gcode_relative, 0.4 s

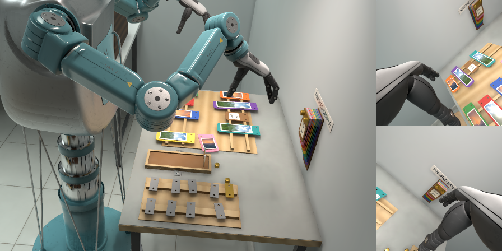R 555 -114 274, 0 0 -100, 100 0 0, 96, tips 15 -12 123, 21 106 124, 4 106 125. L 379 317 281, 0 0 -100, -100 0 0, 96, tips 15 12 123, 21 -106 124, 4 -106 125. Base. Camera 390 -1080 808, 0 83 -56, 100 5 7

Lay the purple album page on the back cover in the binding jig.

T1 G91 G1 X0.8 Y0.2 Z-21.3
T2 G91 G1 X0.8 Y0.4 Z-20.4
